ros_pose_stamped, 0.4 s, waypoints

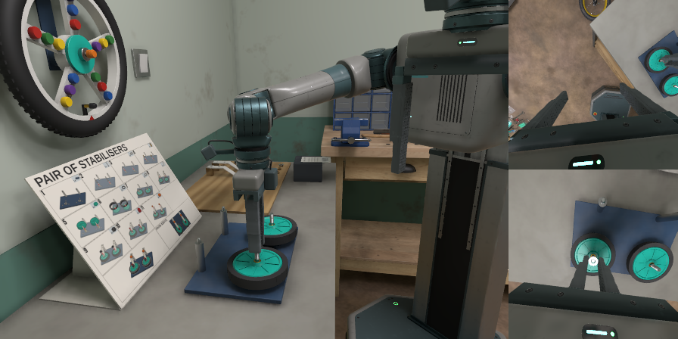R 667 -20 93, 0 0 -100, -69 -72 0, 23. L 563 301 304, 0 0 -100, 26 -97 0, 128. Base. Camera 978 519 442, -48 -83 -29, -86 51 -4
right_pose: {position: {x: 0.6668, y: -0.0196, z: 0.0926}, orientation: {x: 0.927, y: -0.375, z: 0.000, w: 0.001}}
right_gripper: {position: 0.0231}
left_pose: {position: {x: 0.5626, y: 0.3011, z: 0.3036}, orientation: {x: -0.992, y: -0.130, z: -0.001, w: 0.001}}
left_gripper: {position: 0.1280}
base: {forward: 0.0000, left: 0.0000, turn_left: 0.000}

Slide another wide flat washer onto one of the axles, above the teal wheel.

right_pose: {position: {x: 0.6673, y: -0.0202, z: 0.0823}, orientation: {x: 0.927, y: -0.375, z: 0.000, w: 0.000}}
right_gripper: {position: 0.0183}
left_pose: {position: {x: 0.5625, y: 0.3011, z: 0.3037}, orientation: {x: -0.992, y: -0.130, z: -0.001, w: 0.002}}
